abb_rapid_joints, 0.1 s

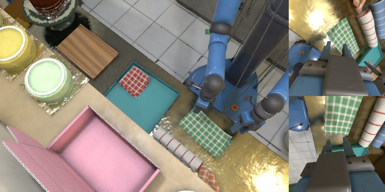R joints -30 11 98 -7 -99 -80, 488 -9 941, 21 -2 -98, 93 31 19, 39. L joints -1 -14 121 4 -77 44, 449 196 938, 48 -8 -87, 59 -71 39, 39. Torso joints 776. Base. Camera 863 78 2078, -20 -26 -94, -69 73 -5
T_ROB_R: MoveAbsJ [-30.2,11.1,98.0,-7.1,-99.1,-79.7], vmax, fine, tool0;
T_ROB_R: g_MoveTo 39.4;
T_ROB_L: MoveAbsJ [-0.7,-14.3,120.7,4.1,-77.4,44.4], vmax, fine, tool0;
T_ROB_L: g_MoveTo 39.4;
Set_torso [775.6];
Set_base [0.0,0.0,0.0];

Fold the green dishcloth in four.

T_ROB_R: MoveAbsJ [-29.8,12.0,96.9,-6.8,-99.2,-81.5], vmax, fine, tool0;
T_ROB_L: MoveAbsJ [-3.0,-14.8,120.8,1.3,-76.0,43.3], vmax, fine, tool0;
Set_base [0.0,0.2,0.0];
